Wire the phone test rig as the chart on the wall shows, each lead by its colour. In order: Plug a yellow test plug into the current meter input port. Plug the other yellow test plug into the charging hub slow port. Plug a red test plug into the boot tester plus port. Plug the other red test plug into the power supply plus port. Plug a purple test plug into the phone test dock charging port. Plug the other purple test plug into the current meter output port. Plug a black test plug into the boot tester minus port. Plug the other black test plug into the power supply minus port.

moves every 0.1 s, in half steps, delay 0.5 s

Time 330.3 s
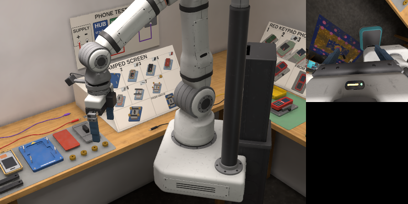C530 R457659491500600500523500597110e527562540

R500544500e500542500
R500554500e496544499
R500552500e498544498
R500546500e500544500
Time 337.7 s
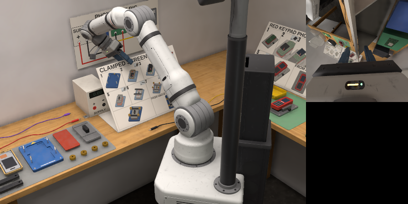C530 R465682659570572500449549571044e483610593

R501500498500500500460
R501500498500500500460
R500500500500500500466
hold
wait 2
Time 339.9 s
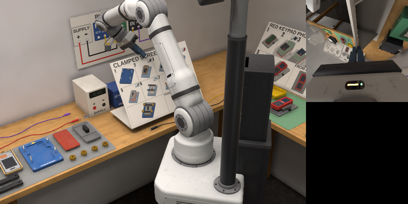C530 R485672660569572501448549570003e495600588

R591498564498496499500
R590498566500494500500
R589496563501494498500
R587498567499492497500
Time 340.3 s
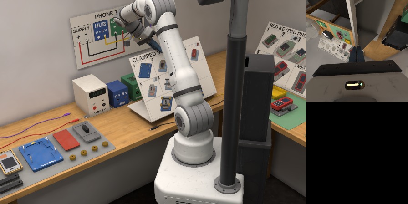C530 R504672673569573504445549567003e502600592

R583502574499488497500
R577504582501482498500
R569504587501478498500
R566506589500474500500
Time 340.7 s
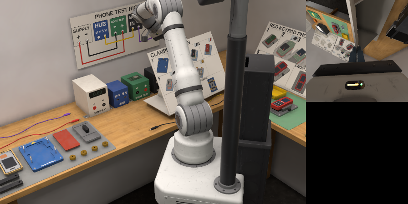C530 R523672687568573506442549565003e509602598

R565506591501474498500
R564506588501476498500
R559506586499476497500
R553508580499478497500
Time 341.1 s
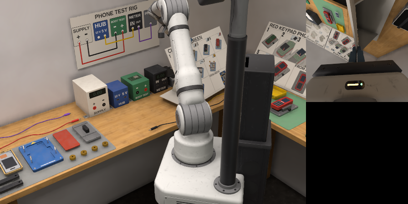C530 R540673702568572513436549559003e516606605

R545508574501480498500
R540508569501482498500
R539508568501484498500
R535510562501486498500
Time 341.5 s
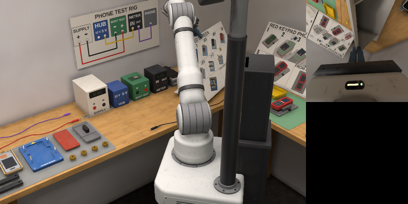C530 R553675721564572525427549547003e522613614

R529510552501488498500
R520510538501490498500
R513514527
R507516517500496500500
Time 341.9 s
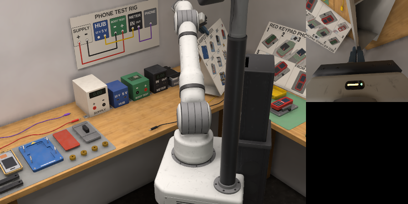C530 R563677736561572534421550536003e528623622

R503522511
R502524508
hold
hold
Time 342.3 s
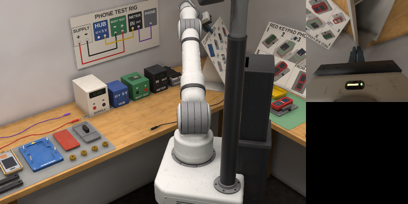C530 R569678746558571539419550530003e532635630

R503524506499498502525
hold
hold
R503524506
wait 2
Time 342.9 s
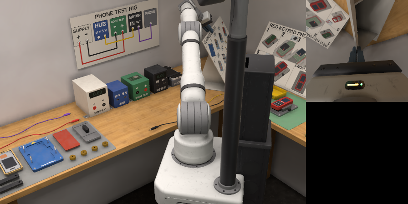C530 R569678747558571539419550530003e532638631

R493490496
R482472486
R465450468502504501500
R452438450502510505500
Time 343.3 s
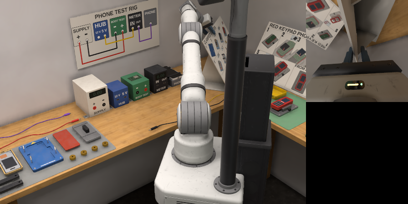C530 R570682748558572539418550529027e533639632

R446450435501524514500
R449476421503538524500
R455500415504548531500
R457508411504554534500
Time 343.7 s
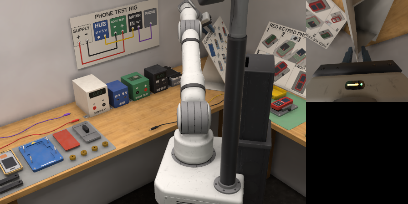C530 R568678746557572540418550529028e532636630

R456510413504554536500
R453512414504554536500
R453510414504554536500
R451508413504554536500
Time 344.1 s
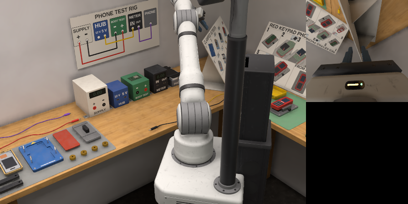C530 R557670732555578530420539546028e527623622

R453508414504554536500
R452510416504554536500
R451508417505554537500
R451508417505554537500
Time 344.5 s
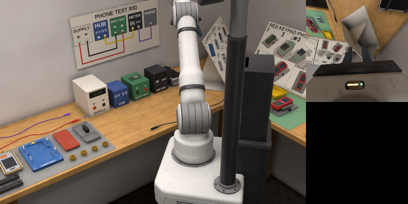C530 R548672714543589515436518575028e526613614

R451506417504554536500
R452506420504552536500
R451506422505552537500
R451504422505552537500
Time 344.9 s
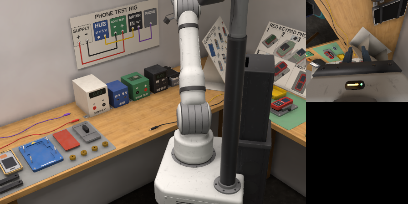C530 R537674696523597506466503594028e527603603

R453502423504552536500
R455502426503550533500
R460502435503544529500
R468502449503536524500
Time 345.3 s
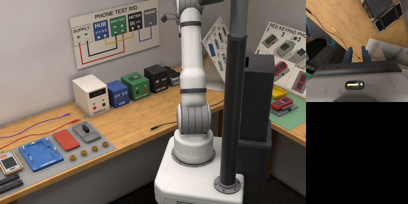C530 R527675680499600506504494600028e528594589

R481502467502522517500
R492502485501510507500
R497500496
hold
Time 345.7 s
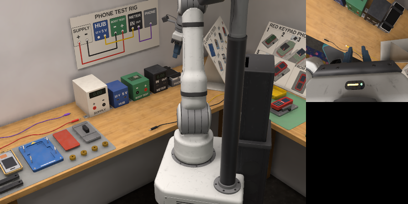C530 R518676664478597513541497591028e529587571

hold
R502518496500486500500
R505538491500474500500
R508560486500462500500
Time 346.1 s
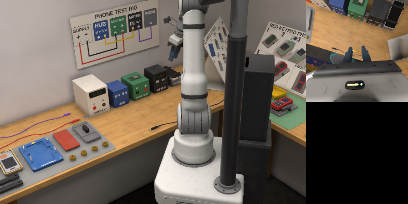C530 R514676658471594519554500584028e530584562

R510572481500452500500
R511582479500446500500
R511586479500444500500
R512584477500444500500
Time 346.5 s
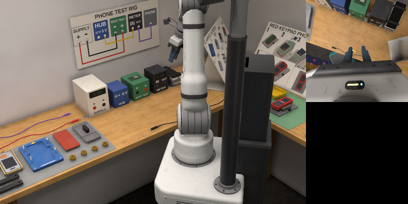C530 R514679658470594517548500588028e530584563

R514584478500444500500
R514586478500444500500
R514586478500444500500
R514580478501446498500
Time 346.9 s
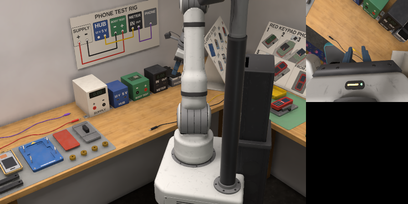C530 R516694654466594506516500599028e531587572

R513574480501450498500
R510562485500460500500
R508546489500470500500
R506524494500484500500
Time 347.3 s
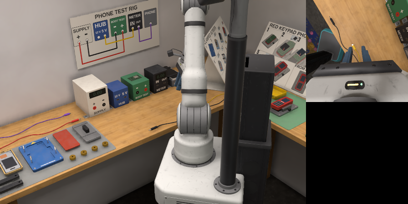C530 R519712649467594492476500597028e533592585

hold
hold
hold
hold
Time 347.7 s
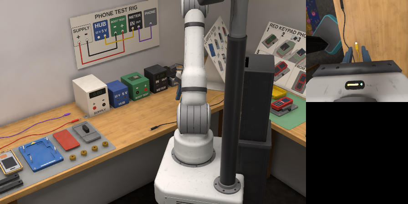C530 R521727646471594481446500584028e534599597

R500514500
R500532500
R497546501
R497550501
R499540502501500498500
R500526500
